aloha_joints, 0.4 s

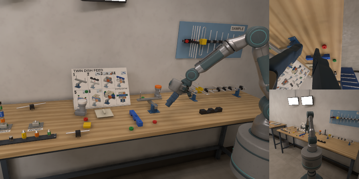R joints -29 19 118 8 14 -10, 534 289 122, 42 27 -87, -53 85 1, 36. Torso joints 164. Base. Camera -206 1275 631, 69 -64 -33, -66 -75 5
[-0.506, 0.324, 2.053, 0.136, 0.246, -0.174, 0.40, 0.164, 0.000, 0.000, 0.000]

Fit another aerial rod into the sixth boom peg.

[-0.509, 0.335, 2.038, 0.147, 0.242, -0.182, 0.40, 0.164, 0.000, 0.000, 0.000]
